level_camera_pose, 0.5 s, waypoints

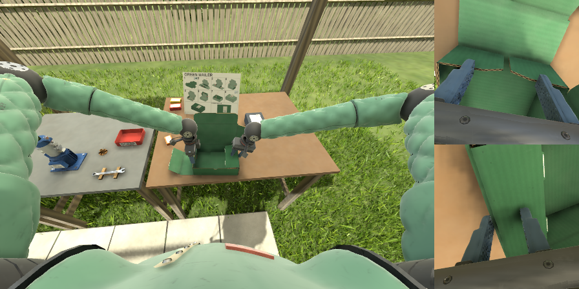R 106 673 487, -29 95 9, -96 -29 0, 36. L -132 675 486, 0 100 1, 1 -1 100, 79. Base. Head 0 50. Camera 757, 0 77 64, 100 0 0
R526668372471595509404471500036 L467669372500600501501499600079 B500500500 E500500

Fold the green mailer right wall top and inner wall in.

R526678373496591542400496500033 L467672372500600500501500600081
